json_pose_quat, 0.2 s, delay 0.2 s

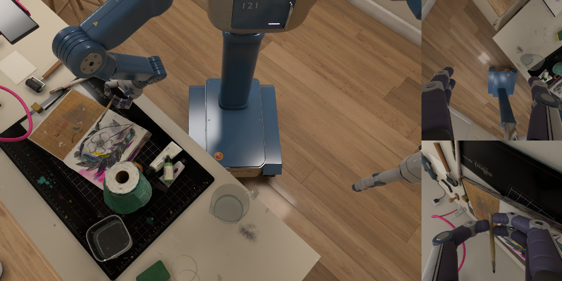R 211 -503 845, 11 -76 -64, 37 63 -69, 2, tips 0 -11 129, 12 8 131, -12 9 131. L 665 225 1272, 1 0 -100, 0 -100 0, 126, tips 0 75 145, 12 -74 147, -12 -74 147. Camera 830 -147 1896, -39 1 -92, 1 100 0
{"right": {"position": [0.211, -0.503, 0.845], "rotation": [0.127, 0.147, 0.893, -0.406], "gripper": 0.002, "thumb": [0.000, -0.011, 0.129], "index": [0.012, 0.008, 0.131], "middle": [-0.012, 0.009, 0.131]}, "left": {"position": [0.665, 0.225, 1.272], "rotation": [0.000, -1.000, 0.000, -0.006], "gripper": 0.126, "thumb": [0.000, 0.075, 0.145], "index": [0.012, -0.074, 0.147], "middle": [-0.012, -0.074, 0.147]}}

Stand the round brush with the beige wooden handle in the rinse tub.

{"right": {"position": [0.261, -0.485, 0.872], "rotation": [0.287, 0.299, 0.830, -0.372], "gripper": 0.000, "thumb": [0.000, -0.009, 0.128], "index": [0.012, 0.006, 0.130], "middle": [-0.012, 0.007, 0.130]}, "left": {"position": [0.664, 0.225, 1.272]}}
